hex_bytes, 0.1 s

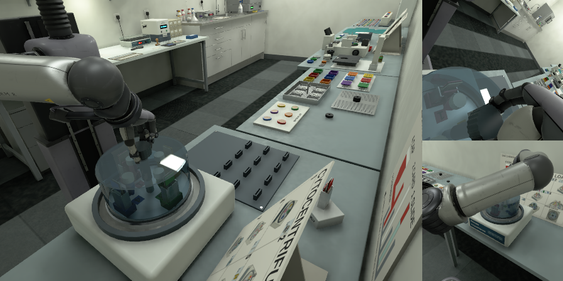R -160 276 423, 0 100 -1, 17 1 99, 38, tips 10 10 104, 20 61 105, 5 60 105, -8 34 53. Base. Camera 489, -3 52 85, 100 5 0

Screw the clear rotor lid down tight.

7F9809802803802A9CB7E80D7F97FF8008008008008008008008017F0800800800
